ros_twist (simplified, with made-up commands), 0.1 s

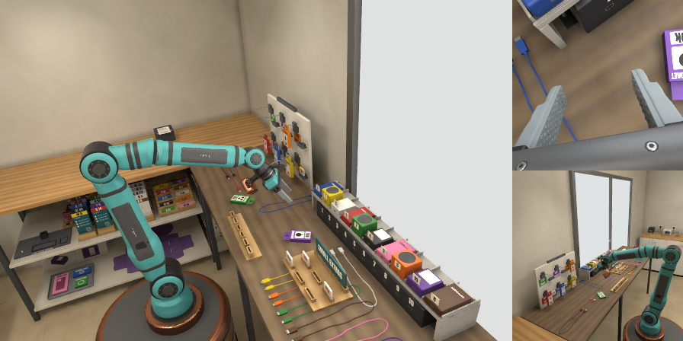R 615 -82 921, 52 -24 -82, -42 -91 0, 66. Camera 97 -1264 1759, 28 83 -48, 92 -37 -11

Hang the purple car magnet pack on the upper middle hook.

twist: {linear: {x: -0.086, y: -0.222, z: -0.124}, angular: {x: 0.27, y: 0.43, z: -0.29}}
gripper: {position: 0.066}
